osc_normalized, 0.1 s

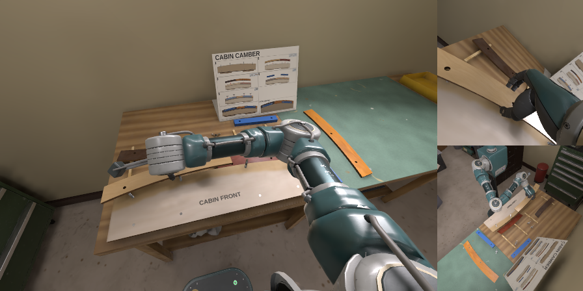R 448 65 108, 0 0 -100, 99 13 0, 46, tips 15 14 124, 24 75 125, 6 75 125, -10 43 56, -22 42 51. Base. Head -13 50. Camera 129 -20 568, 63 -14 -76, -23 -97 0

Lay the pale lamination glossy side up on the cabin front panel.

[0.000, 0.003, -0.013, -0.007, -0.005, 0.000, 0.35, 0.000, 0.000, 0.000, 0.000, 0.000, 0.000, 0.000, 0.000, 0.000, 0.000, 0.000, 0.000, 0.000, 0.000, 0.000, 0.000, 0.000, 0.000, 0.000, 0.000]
